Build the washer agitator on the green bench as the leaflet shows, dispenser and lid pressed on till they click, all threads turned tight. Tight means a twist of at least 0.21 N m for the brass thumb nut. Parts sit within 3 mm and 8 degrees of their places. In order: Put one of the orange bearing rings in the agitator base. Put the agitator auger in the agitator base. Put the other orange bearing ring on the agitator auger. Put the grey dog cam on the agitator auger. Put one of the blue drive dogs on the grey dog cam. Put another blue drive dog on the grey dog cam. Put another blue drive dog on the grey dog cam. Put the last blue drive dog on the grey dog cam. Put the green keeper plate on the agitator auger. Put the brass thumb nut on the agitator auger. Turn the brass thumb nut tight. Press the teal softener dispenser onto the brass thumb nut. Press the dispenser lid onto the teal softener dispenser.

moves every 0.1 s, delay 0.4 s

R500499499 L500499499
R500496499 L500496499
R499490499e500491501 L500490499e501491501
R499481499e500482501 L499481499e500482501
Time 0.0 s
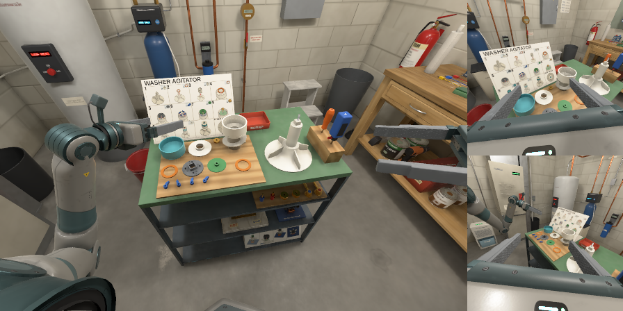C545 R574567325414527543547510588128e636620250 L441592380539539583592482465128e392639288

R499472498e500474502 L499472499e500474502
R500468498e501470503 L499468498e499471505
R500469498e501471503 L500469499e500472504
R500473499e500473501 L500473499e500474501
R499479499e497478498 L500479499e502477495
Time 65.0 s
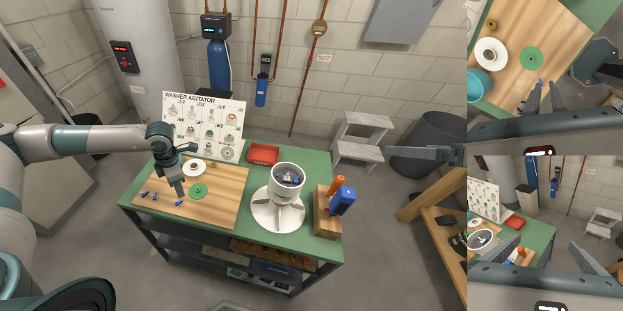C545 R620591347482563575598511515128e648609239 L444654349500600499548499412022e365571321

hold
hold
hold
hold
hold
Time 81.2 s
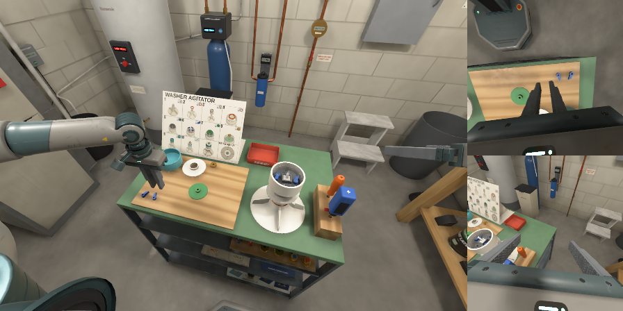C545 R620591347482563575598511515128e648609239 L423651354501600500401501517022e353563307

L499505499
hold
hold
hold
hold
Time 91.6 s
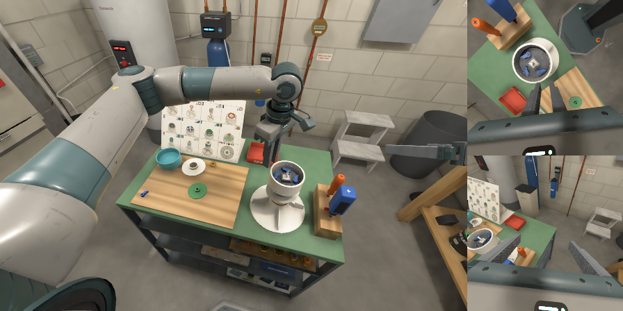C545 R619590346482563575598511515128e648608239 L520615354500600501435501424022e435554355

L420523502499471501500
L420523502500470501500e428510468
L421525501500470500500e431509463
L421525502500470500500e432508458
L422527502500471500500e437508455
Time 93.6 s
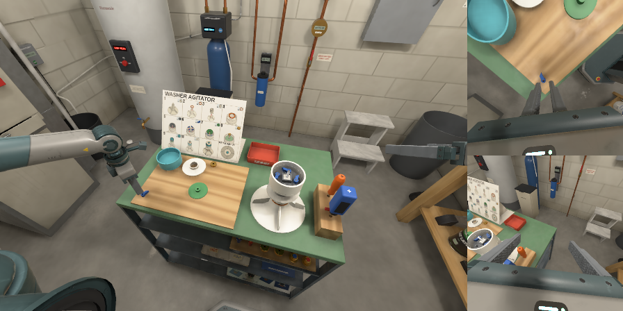C545 R620590347482563575598511514128e649608239 L402662358500600499564499423022e348564299

hold
hold
hold
hold
L502499499
hold
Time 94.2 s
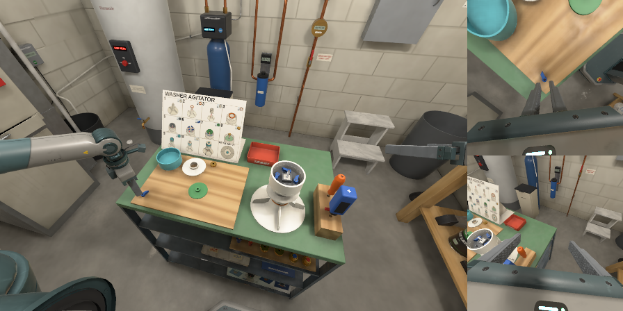C545 R620590347482563575598511514128e649608239 L401663358500600500565500424022e348564299

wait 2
L500503500500499500500
L500508500500498500500
L500514500500497500500
L500517500500497500500
L501514500500497499500
L501509499
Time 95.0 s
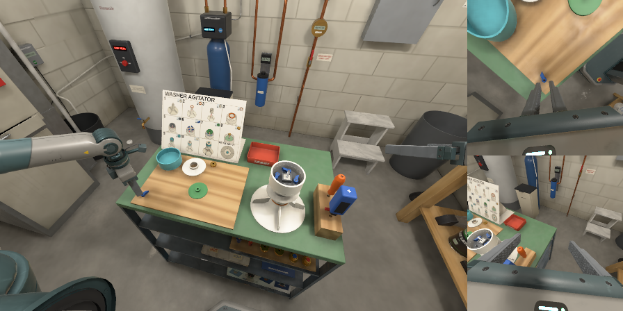C545 R620590347482563575598511514128e649608239 L402663358500600500565500424022e349565299

L500504499
hold
hold
hold
L500499499500500501478
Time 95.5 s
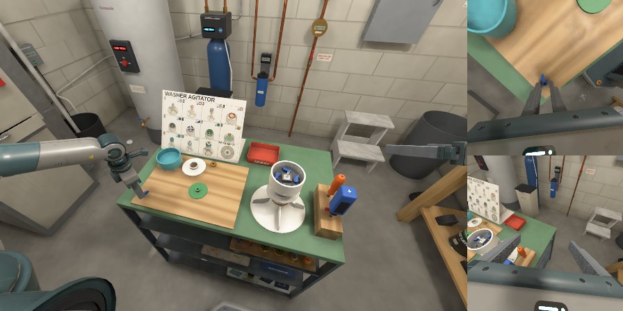C545 R620590347482563575598511514128e649608239 L402669358500600499568499427022e349567300

hold
hold
L500502499500500500500
hold
hold
L500500499500500500522
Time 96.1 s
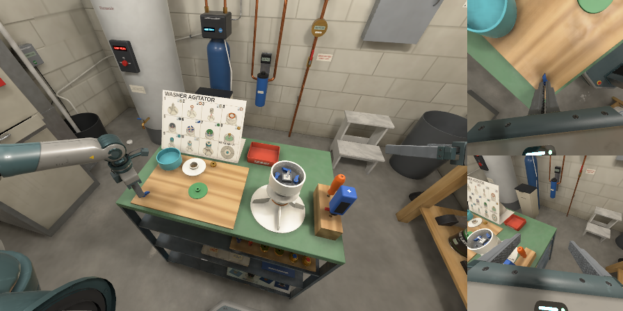C545 R620590347482563575598511514128e648608239 L402669358500600500568500427000e350567301

hold
hold
hold
hold
L500498499
L500494499
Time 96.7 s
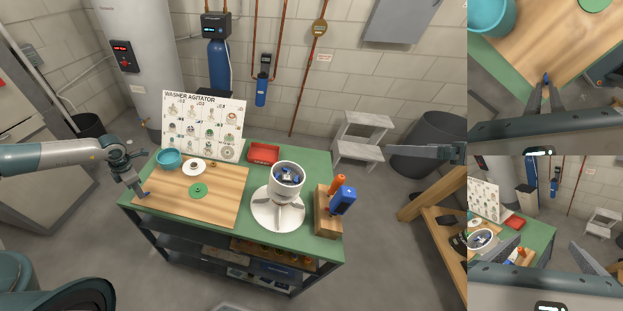C545 R620590347482563575598511514128e648608239 L402669358500600500568500427022e349567301

L500487499e499493500
L500482499
L500482499
L500486499
hold
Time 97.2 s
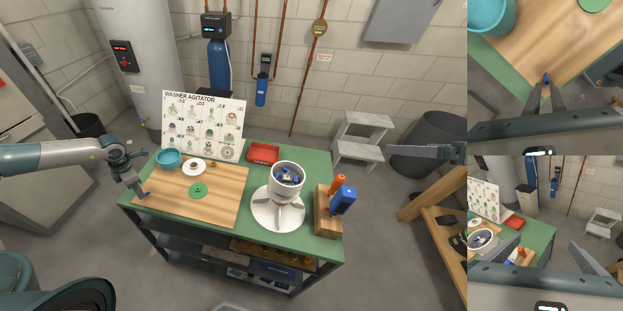C545 R620590347482563575598511514128e649608239 L402668358500600499568500427022e349566300

hold
hold
hold
L501498499501506500500
L502498498501512500500
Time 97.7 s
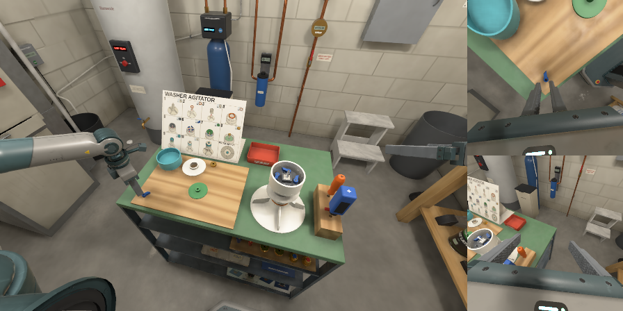C545 R620590347482563575598511514128e648608239 L402663358500600500568500427022e349564300

L502499498500516500500
L502499498500517500500
L502500499500512500500
hold
hold
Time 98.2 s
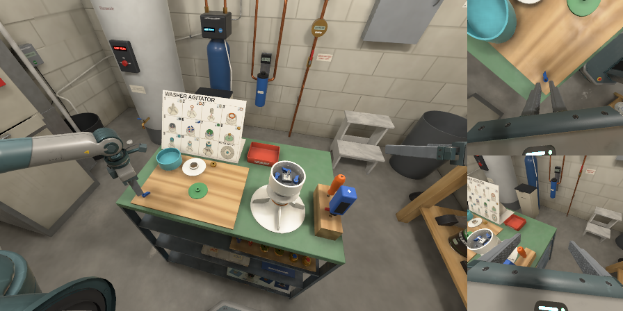C545 R620590347482563575598511514128e649608239 L402663358500600500560500420022e348564299

L500499499
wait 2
L500503499
L500508499
L500514499
L500517499
L501514499
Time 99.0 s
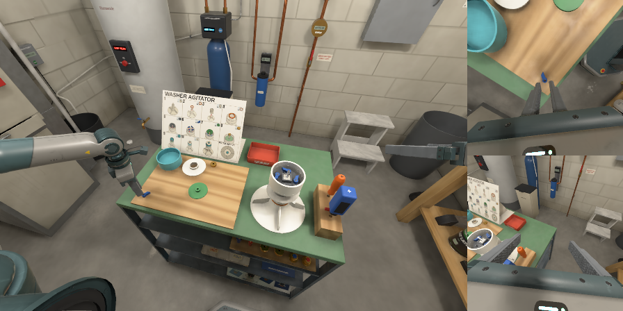C545 R620590347482563575598511514128e649608239 L403663358500600500551500414022e349564300

L500510499
L500504499
hold
hold
hold
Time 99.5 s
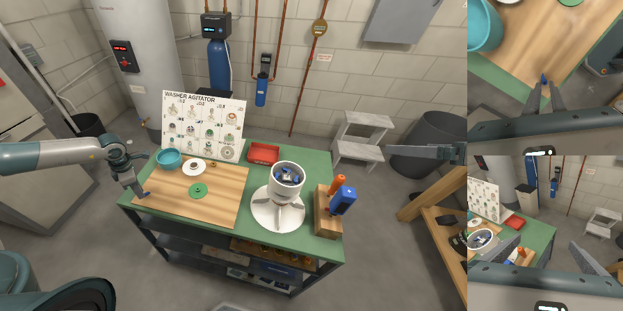C545 R620590347482563575598511514128e649608239 L403669358500600500551500414022e350567301

L500499499500500500478
hold
hold
hold
hold
hold
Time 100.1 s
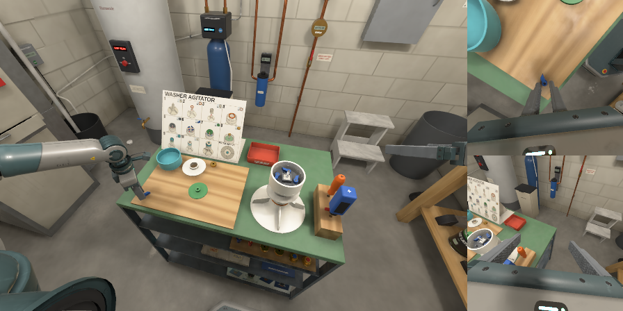C545 R620590347482563575598511514128e649608239 L403670358500600500551500414013e350567301

L500495499
L500490499
L502479495500501500500
L506470491500503500500
L518459485500507500500
L532454481500510500500
L548452481500513500500
L559454482499516500500e517496529
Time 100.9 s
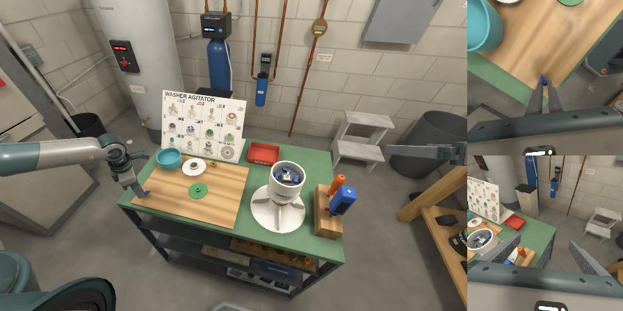C545 R620590347482563575598511514128e649608239 L403666357500600500550500414013e349565299

L567457484499518500500
L571460486499520500500
L573464486499522500500
L574466487499523500500
L576469488500524500500e555497558
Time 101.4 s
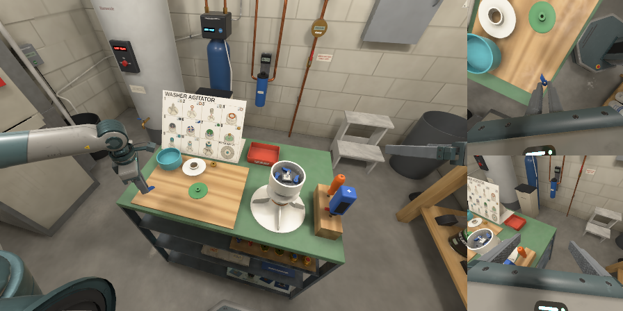C545 R620590347482563575598511514128e649608240 L421646351500600501534501406013e352562306

L577470489500524500500
L577472490500525500500
L578473491499525499500
L578475492499524499500
L578477492500524499500e580490539
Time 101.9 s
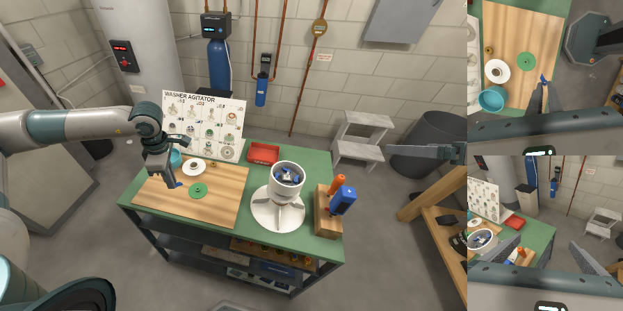C545 R620590347482563575598511514128e648608239 L452631346500600500501500400013e373562330

L578479493500523500500e582486534
L579480493500522499500
L580482494500521499500
L580483496500520499500
L577487497501518499500
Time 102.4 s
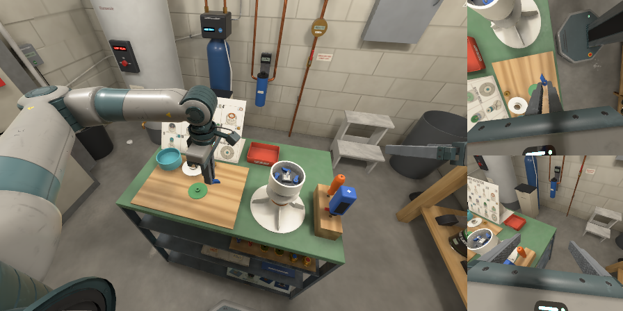C545 R620591347482563575598511514128e648608239 L486621342499600500465499406013e406558349

L572492498501515499500
L561498500501512499500
L549503503501509499500
L531506505
L516507505501503498500
